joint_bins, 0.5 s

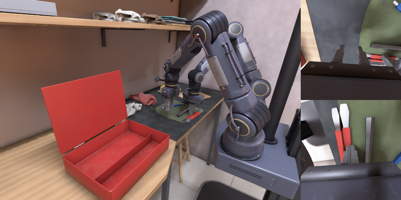R joints -19 35 11 119 -36 43 -24, 354 -58 21, 0 0 -100, 99 -12 0, 0. L joints -17 31 7 103 -27 57 35, 430 84 87, 0 0 -100, -9 -100 0, 34. Torso joints 440. Base. Camera 57 845 471, 51 -77 -38, -83 -56 2

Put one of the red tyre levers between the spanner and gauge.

130 129 128 125 128 129 125 11 128 128 128 128 128 128 128 79 128 128 128 128
